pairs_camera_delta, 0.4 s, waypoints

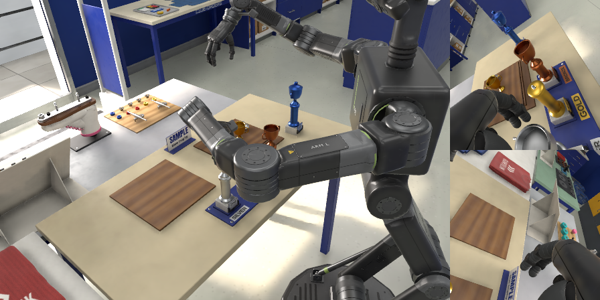R -11 -343 1444, 5 81 58, -81 37 -45, 69, tips 15 5 124, 23 89 126, 7 88 126, -10 40 66, -21 39 60. L -7 12 1190, 6 82 57, -47 52 -71, 64, tips 15 -8 125, 24 -86 126, 6 -87 126, -10 -40 59, -22 -41 52. Base. Camera 926, -6 -82 -58

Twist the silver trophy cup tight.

R: position x=+0 y=+0 z=+1 grip=+1 thumb thumb_x=+0 thumb_y=+0 thumb_z=+0 index index_x=+0 index_y=+0 index_z=+0 middle middle_x=+0 middle_y=+0 middle_z=+0 ring ring_x=+0 ring_y=+0 ring_z=+0 little little_x=+0 little_y=+0 little_z=+0 | L: position x=+0 y=-1 z=+0 rotation rx=-1.5 ry=-32.6 rz=-22.7 grip=+1 thumb thumb_x=+0 thumb_y=+1 thumb_z=+0 index index_x=+0 index_y=-1 index_z=+0 middle middle_x=+0 middle_y=+1 middle_z=+0 ring ring_x=+0 ring_y=+0 ring_z=+4 little little_x=+1 little_y=+1 little_z=+6 | base forward=+0 left=+0 turn_left=+0.0
